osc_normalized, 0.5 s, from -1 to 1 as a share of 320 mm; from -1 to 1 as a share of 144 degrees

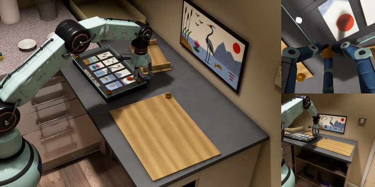R 602 215 51, 0 0 -100, 76 65 0, 19, tips 0 -18 146, 15 9 146, -15 9 146. Base. Camera 72 -1130 1171, 28 71 -64, 93 -37 0

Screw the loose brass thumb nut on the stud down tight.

[0.001, 0.000, -0.003, -0.002, 0.001, -0.426, 0.94, 0.000, 0.000, 0.000, 0.000, 0.000, 0.000, 0.000, -0.004, -0.001, 0.000, 0.000, 0.000]
